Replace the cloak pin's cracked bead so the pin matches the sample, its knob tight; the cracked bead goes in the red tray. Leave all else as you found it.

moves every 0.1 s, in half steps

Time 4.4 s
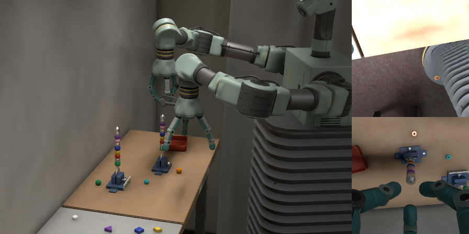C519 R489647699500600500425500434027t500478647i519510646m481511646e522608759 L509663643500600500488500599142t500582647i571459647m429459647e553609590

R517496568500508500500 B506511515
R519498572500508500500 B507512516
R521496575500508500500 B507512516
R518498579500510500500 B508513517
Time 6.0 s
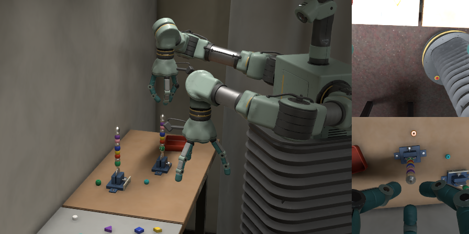C519 R489647700500600499425499434027t500478647i519510646m481511646e510612763 L516663594500600500467500594142t500582647i571459647m429459647e570609551

R524498599502510499500 B509515521
R523498597502510499500 B509515521
R525496596500510500500 B509515520
R525496591500512500500 B509515520
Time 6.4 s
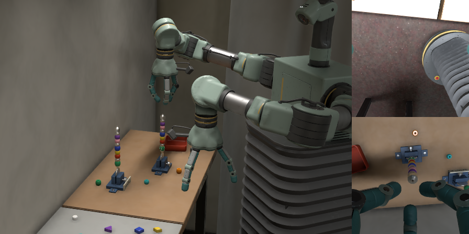C519 R489647700500600500425500434027t500478647i519510646m481511646e510613763 L520663581500600500461500592142t500582647i571459647m429459647e576609541

R523498588500512500500 B509515520
R524498585500510500500 B509514519
R520498583500510500500 B508513518
R521498580500508500500 B507512517
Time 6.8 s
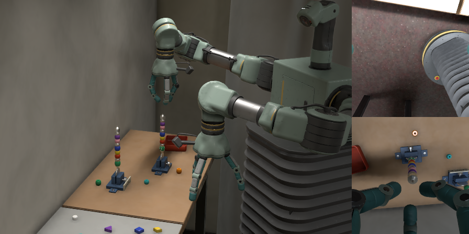C519 R489647701500600499425500434027t500478647i519510646m481511646e512614762 L523663569500600500456500590142t500582647i571459647m429459647e582609533

R519496576500510500500 B507512517
R520498571502508499500 B507511516
R517498566502508499500 B506511514
R516498559502506499500 B505510513
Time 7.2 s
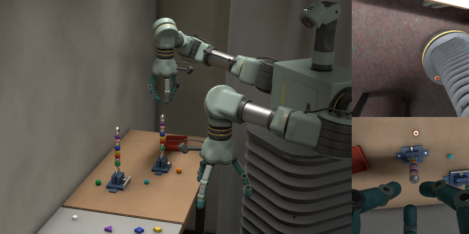C519 R489647701500600500424500434027t500478647i519510646m481511646e514615761 L527663560500600500453500588142t500582647i571459647m429459647e588609526

R514496556500506500500 B505509512
R516496550500506500500 B505507511
R511498546500506500500 B505507509
R510498540 B504506508
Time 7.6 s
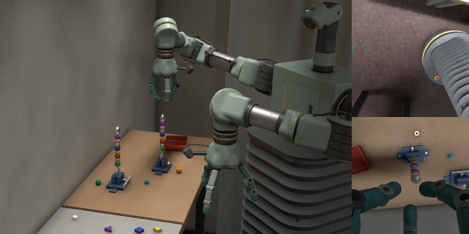C519 R489647702500600500424500435027t500478647i519510646m481511646e516617760 L530663554500600500450500587142t500582647i571459647m429459647e592609521

R509498534500504500500 B503505507
R510496527501504502500 B502504506
R508496523 B502503504
R507496517 B501502503
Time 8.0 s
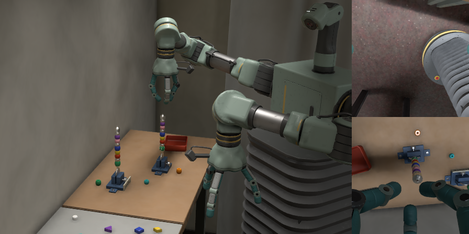C519 R490647703500600500424500435027t500478647i519510646m481511646e518618760 L531663551500600500449500586142t500582647i571459647m429459647e594609519

hold
hold
hold
hold
hold
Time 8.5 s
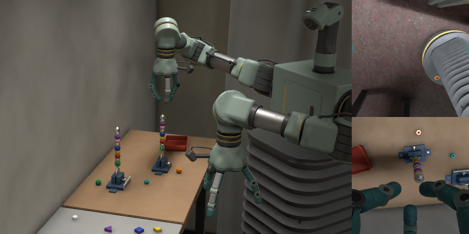C519 R490647703500600500424500435027t500478647i519510646m481511646e518618760 L531663551500600500449500586142t500582647i571459647m429459647e594609519

R502506495500514500500
R500514491500528500500
R497522486500540500500
R497524486500546500500
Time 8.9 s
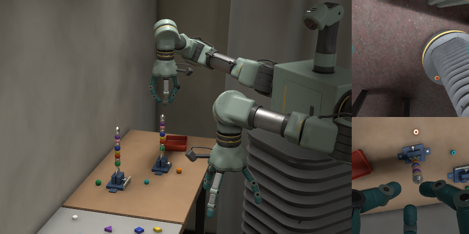C519 R489649702500600500417500444027t500478647i519510646m481511646e518618760 L531663551500600500449500586142t500582647i571459647m429459647e594609519

R497522486500540500500
R500518491500532500500
R501514493500524500500e489514492
R502512495500522500500e485526490
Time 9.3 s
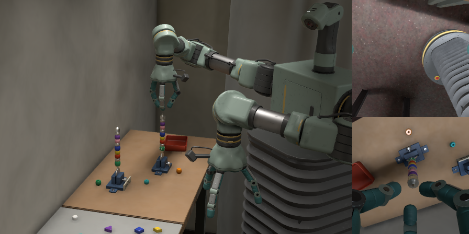C519 R488653700500600500408500461027t500478647i519510646m481511646e517620759 L531663551500600500449500586142t500582647i571459647m429459647e594609519

R502516495500518500500e484540488 Le496502502
R500528496e487546489 Le496500502
R501538497e492548493 Le496496502
R501544497e497546495
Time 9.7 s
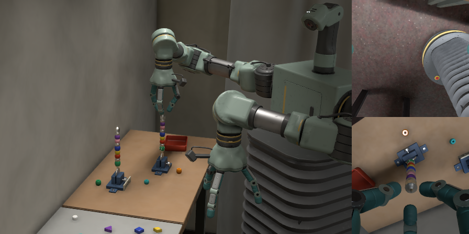C519 R488656700500600500405500468027t500478647i519510646m481511646e516626758 L531663551500600500449500586142t500582647i571459647m429459647e594609519

R504538498500502500500e497540495
R504524500
hold
R504502500
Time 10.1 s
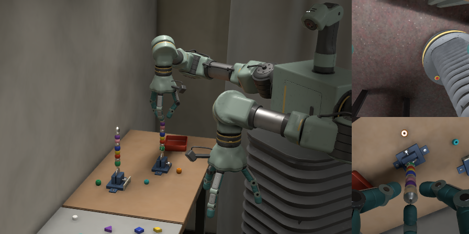C519 R488662700500600500405500469027t500478647i519510646m481511646e516630758 L531663551500600500449500586142t500582647i571459647m429459647e594609519

hold
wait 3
R504498498
R504498495
hold
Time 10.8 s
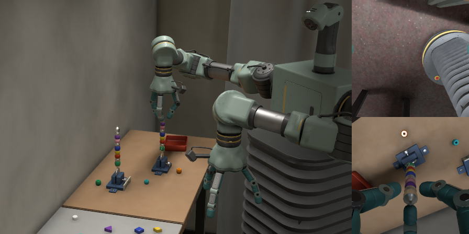C519 R488662699500600500405500469027t500478647i519510646m481511646e516631758 L531663551500600500449500586142t500582647i571459647m429459647e594609519

hold
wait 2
R501498502500498500500t500506500i496498500m504498500
R502500504500496500500
Rt500506500i496498500m504498500
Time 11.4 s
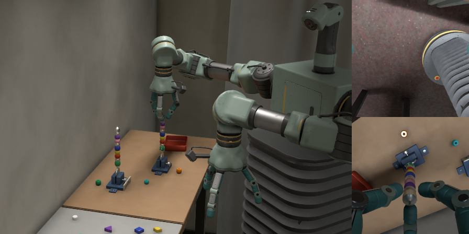C519 R488662699500600500405500468021t500482647i517509647m483509647e516631758 L531663551500600500449500586142t500582647i571459647m429459647e594609519

R504500503500492500500t500504500i496498500m504498500
R503498501501458502500t500506497i493496497m507496497
R503498501501416502500t500512494i485492492m515492492
R502496499500378500500t500513493i485492491m515491491
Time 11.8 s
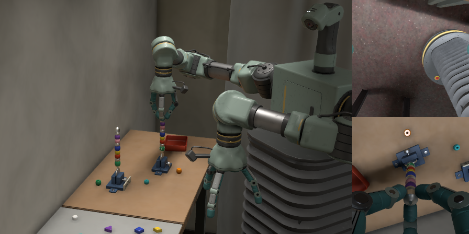C519 R488663700500600500412500452013t500486646i512507646m487507646e516630758 L531663551500600500449500586142t500582647i571459647m429459647e594609519

R502496499500360500500t500511494i487492492m513493492
R502496499500354500500t500511494m514493492
R502496499498352501500t500512494i487491492m515493491
R502496499498352501500t500513493i486490490m516492490
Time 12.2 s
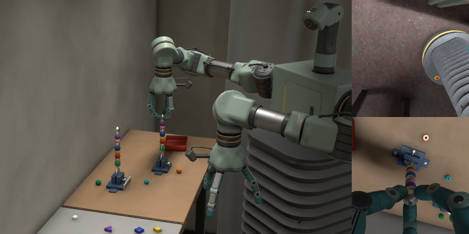C519 R488663700500600501460501408012t500486646i512507645m487507646e517628759 L531663551500600500449500586142t500582647i571459647m429459647e594609519

R502496499500350500500i485490490
R502494499500350500500
R502494499500350500500t500514493i484490490m517491490
R504494498500352500500t500514492i484490489
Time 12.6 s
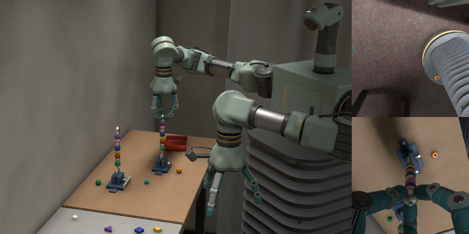C519 R488663700500600500547500412011t500487646i512507645m488507645e517626759 L531663551500600500449500586142t500582647i571459647m429459647e594609519

R504496500500352500500
R504496500500352500500
R504496500500350500500
R504494498500350500500t500514492i483489489m518490488
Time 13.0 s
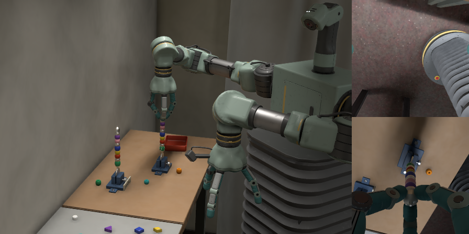C519 R488663700500600500596500472011t500487646i512507645m487507645e517625760 L531663551500600500449500586142t500582647i571459647m429459647e594609519

R504494498500350500500t500515492m519490488
R504494498500350500500
R504494500500350500500i483489488
R504494500500350500500
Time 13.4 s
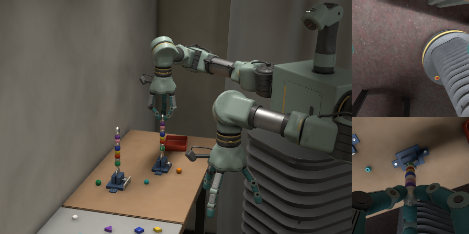C519 R488663700500600500587500550011t500487646i512507645m488507645e517625760 L531663551500600500449500586142t500582647i571459647m429459647e594609519

R504494500500352500500
R504496500500352500500
R504494500500352500500
R504494500500350500500
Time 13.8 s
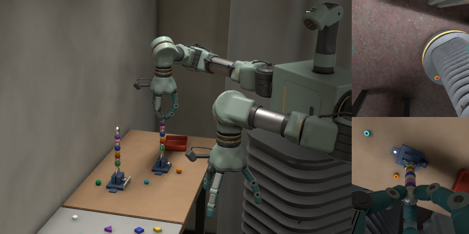C519 R488663700500600500525500597011t500487646i512507645m488507645e518624760 L531663551500600500449500586142t500582647i571459647m429459647e594609519

R503494501500350500500
R503494501500350500500
R503494501500350500500
R503494501500352500500
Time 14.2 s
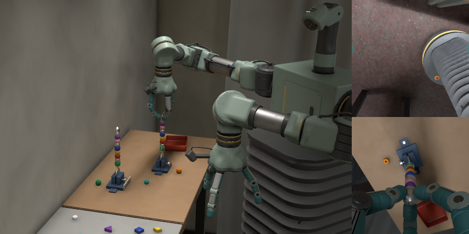C519 R488662700500600500448500585011t500487646i512507645m488507645e518623760 L531663551500600500449500586142t500582647i571459647m429459647e594609519

R503494501500352500500
R503494501500352500500
R503494501500358500500
R503494501500394500500
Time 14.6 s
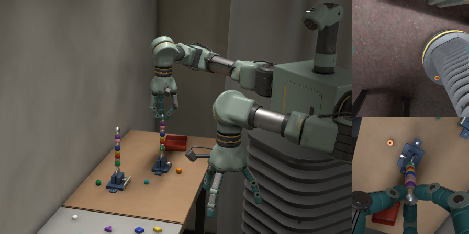C519 R488662700500600500403500523011t500487646i512507645m488507645e518623760 L531663551500600500449500586142t500582647i571459647m429459647e594609519

hold
hold
hold
hold
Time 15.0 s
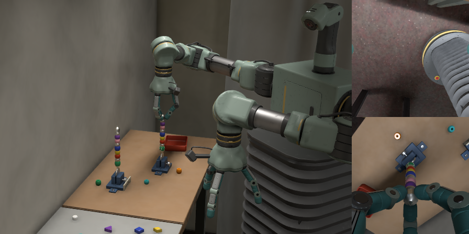C519 R488662700500600500400500496011t500487646i512507645m488507645e518623760 L531663551500600500449500586142t500582647i571459647m429459647e594609519

Ri483489489m518490489
Rt500508496i491494495m509495495
R502494499500504500500t500501500i499500500m501500500
R502494499500528500500t500498500i501501500m499501500
R502496499500570500500t500497500i502501500m498501500
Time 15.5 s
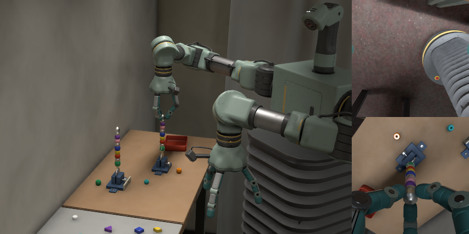C519 R488662700500600500400500502015t500484646i514508646m487508646e518623760 L531663551500600500449500586142t500582647i571459647m429459647e594609519

R504498498500610500500i502501499m498501499
R504498500500636500500t500499499
R504498500500648500500
R504496500501652502500t500498500i501501501m498501501
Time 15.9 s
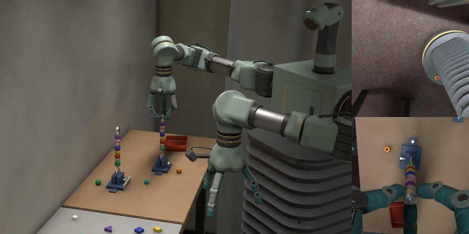C519 R488662700500600500425500566018t500483646i516508645m485509645e518623760 L531663551500600500449500586142t500582647i571459647m429459647e594609519

R502496499501654502500i501501501m498501501
R504496498500654500500t500498501i502502501m498501501
R502498499500654500500t500498501
R504498498500656500500e498502496
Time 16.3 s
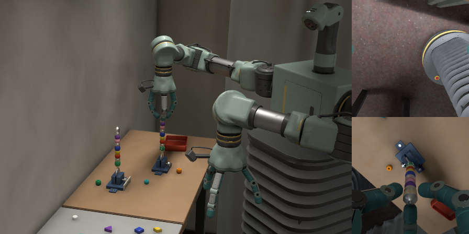C519 R488662700500600500498500600023t500480647i517510646m483509646e518624760 L531663551500600500449500586142t500582647i571459647m429459647e594609519

R504498500500656500500
R504496498501656502500
R504496500500654500500
R503498501500654500500
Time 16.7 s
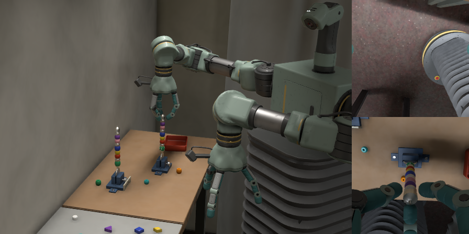C519 R488662700500600500572500569024t500480647i518510646m483510646e518624760 L531663551500600500449500586142t500582647i571459647m429459647e594609519

R502498499500654500500
R502498499500654500500
R502498499500654500500
R504496498500656500500
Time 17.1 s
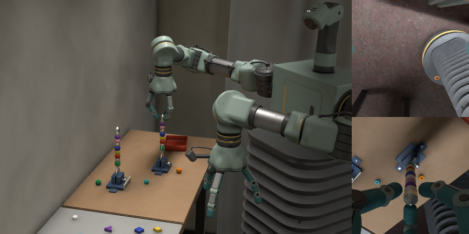C519 R488662700500600500600500493024t500480647i518510646m483510646e517625760 L531663551500600500449500586142t500582647i571459647m429459647e594609519

R504496500500656500500
R504496500500656500500
R503498501500654500500
R502498499500654500500
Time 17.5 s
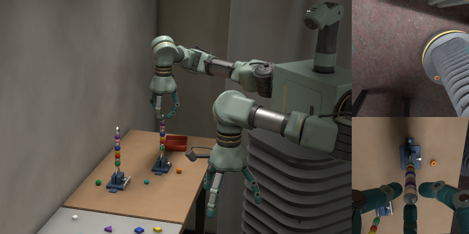C519 R488662700500600500562500422024t500480647i518510646m483510646e517627759 L531663551500600500449500586142t500582647i571459647m429459647e594609519

R502498499500654500500
R504498498502654499500
R504498500500654500500e494508494
R504496500500654500500
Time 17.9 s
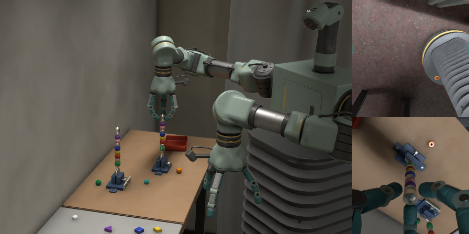C519 R488662699500600500485500401024t500480647i518510646m483510646e516628759 L531663551500600500449500586142t500582647i571459647m429459647e594609519

R503496501500656500500
R503496501500656500500
R504498498500630500500
R504498498500586500500
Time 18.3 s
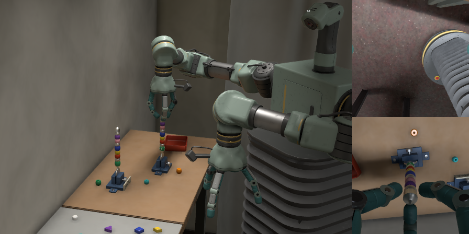C519 R488662700500600500419500441024t500480647i518510646m483510646e516630758 L531663551500600500449500586142t500582647i571459647m429459647e594609519

hold
hold
hold
R503498501
Rt500504500i497498500m503499500
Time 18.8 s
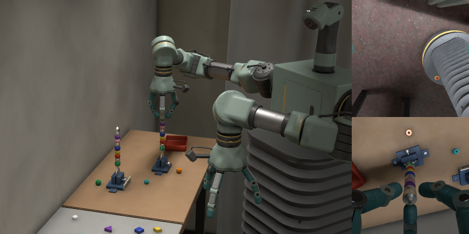C519 R488662699500600500413500451024t500480647i518510646m483510646e516630758 L531663551500600500449500586142t500582647i571459647m429459647e594609519

R503498501500498500500t500505500i496498500m503498500
R503498501500496500500t500505500i496498500m504498500
Rt500501500i498499500m501499500
R504498500501492502500t500504498i496497498m504498498
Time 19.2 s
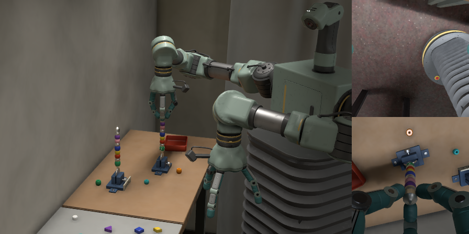C519 R488662700500600500414500449016t500484647i514508646m486508646e516630758 L531663551500600500449500586142t500582647i571459647m429459647e594609519

R504498500501456502500t500509495i490494494m510494494
R504496500500412500500t500511494i487492492m513493492
R503496501500374500500m512493493
R503496501500356500500t500511495i488492493m513493493
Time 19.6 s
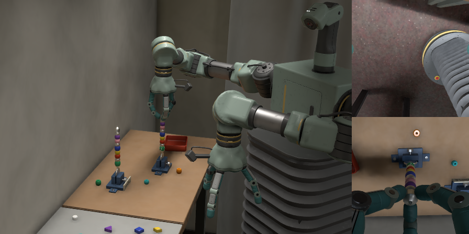C519 R488662700500600500436500423012t500486645i512507645m488507645e516629758 L531663551500600500449500586142t500582647i571459647m429459647e594609519

R503496501500348500500t500512495i486491492m515492492
R504494500500346500500t500513493i484490490m516491490
R502494499500344500500t500514493i483490489m517490489
R504496498500346500500
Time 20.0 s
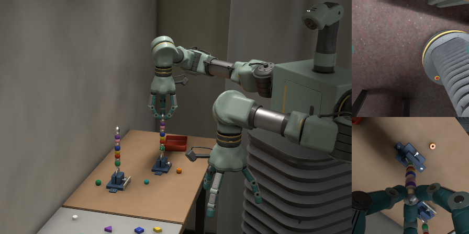C519 R488662700500600500502500400011t500486646i512507645m488507645e517627759 L531663551500600500449500586142t500582647i571459647m429459647e594609519

R504496498500344500500
R504496500500346500500
R504494500500344500500
R504494500500346500500
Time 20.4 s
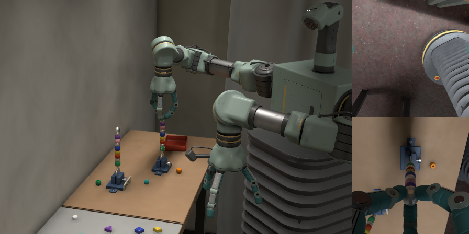C519 R488662700500600500575500434011t500487646i512508645m488507645e517626759 L531663551500600500449500586142t500582647i571459647m429459647e594609519

R503494501500344500500
R503496501500344500500
R504496500500344500500
R504496500500346500500
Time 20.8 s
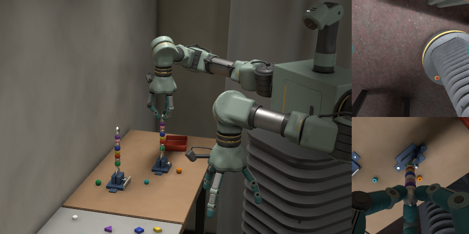C519 R488662700500600500598500522011t500486646i511508645m488507645e517625760 L531663551500600500449500586142t500582647i571459647m429459647e594609519

R504496500500346500500
R503494501500346500500
R503494501500344500500
R503494501500344500500i485489490m518491489
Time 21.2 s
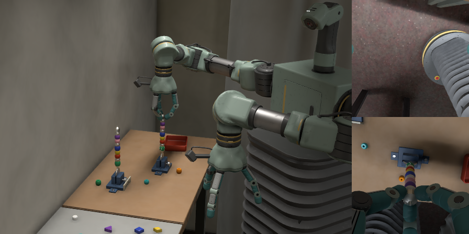C519 R488662700500600500550500587011t500486646i511507645m488507645e518624760 L531663551500600500449500586142t500582647i571459647m429459647e594609519

R504496500500344500500
R504496500500346500500
R502496499500346500500
R502494499500346500500
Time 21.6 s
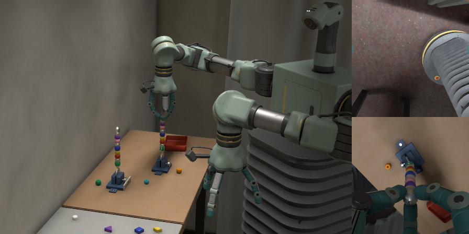C519 R488662700500600500469500595011t500486646i512507645m488507645e518623760 L531663551500600500449500586142t500582647i571459647m429459647e594609519

R502494499500344500500
R503494501500344500500
R503494501500344500500
R503496501500352500500
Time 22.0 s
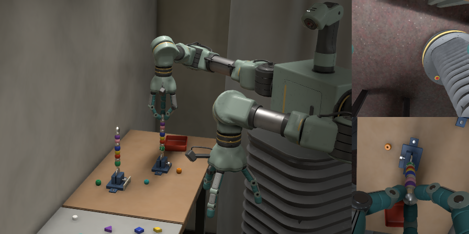C519 R488662700500600500409500541011t500486646i512507645m489507645e518623760 L531663551500600500449500586142t500582647i571459647m429459647e594609519

R504496498500392500500
R504496498500436500500
hold
hold
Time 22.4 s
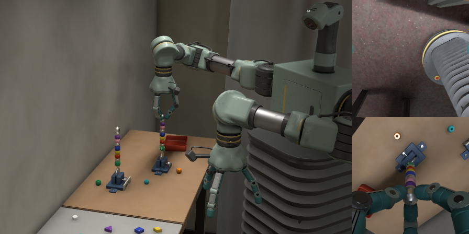C519 R488662700500600500400500495011t500486646i512507645m489507645e518622760 L531663551500600500449500586142t500582647i571459647m429459647e594609519

hold
hold
R503494501500502500500t500507496i491495495m509495495
R503494501500512500500t500499500i499500500m501500500
R503494501501548502500t500498500i501501500m499501500
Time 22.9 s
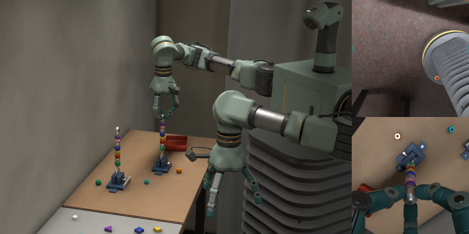C519 R488662700500600500400500497014t500485646i513507646m488508646e518622760 L531663551500600500449500586142t500582647i571459647m429459647e594609519

R504496500501590502500t500498500i502501500m498501500
R504496498501626502500t500498499i502501499m498501499
R504498498500644500500t500498500
R502498499500652500500t500499500
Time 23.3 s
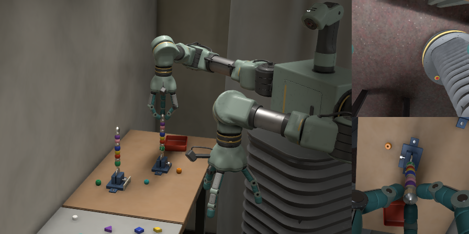C519 R488662700500600500418500557018t500482646i515508645m486509645e518623760 L531663551500600500449500586142t500582647i571459647m429459647e594609519

R503498501500654500500t500498501i501501501m498501501
R503498501500656500500i502501501
R504496500500656500500t500498500m497501501
R504496498500656500500i501501501m498501501
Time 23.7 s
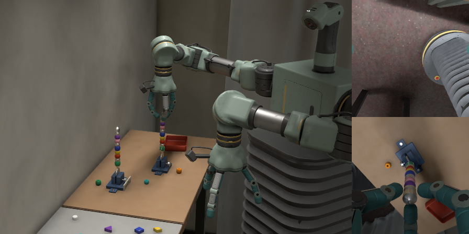C519 R488662700500600500477500597022t500481646i517509646m484510646e518624760 L531663551500600500449500586142t500582647i571459647m429459647e594609519

R504496498501654502500t500499500i501501501
R504498498501654502500e496500497 Le495502503
R502498499501654502500
R503498501500654500500
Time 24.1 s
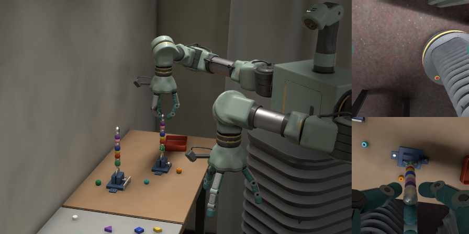C519 R488662700500600500564500577024t500480646i518510647m483510646e518624760 L531663551500600500449500586142t500582647i571459647m429459647e594609519

R503496501500656500500
R504496500500656500500
R504498498500656500500
R504498498501654502500
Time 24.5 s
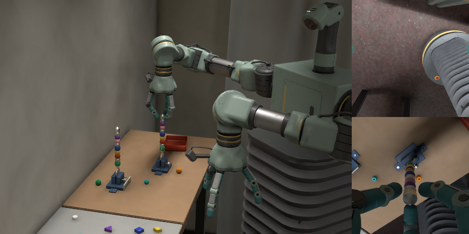C519 R488662700500600500600500504024t500480646i518510647m483510646e517625760 L531663551500600500449500586142t500582647i571459647m429459647e594609519

R502498499500654500500
R504498500500654500500
R503496501500656500500
R503496501500656500500
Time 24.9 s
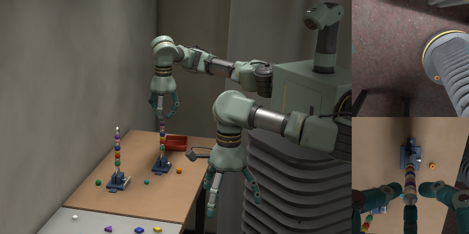C519 R488662700500600500570500429024t500480646i518510647m483510646e517626760 L531663551500600500449500586142t500582647i571459647m429459647e594609519

R502496499500656500500
R504498498500656500500
R504498498500654500500
R504498500500654500500
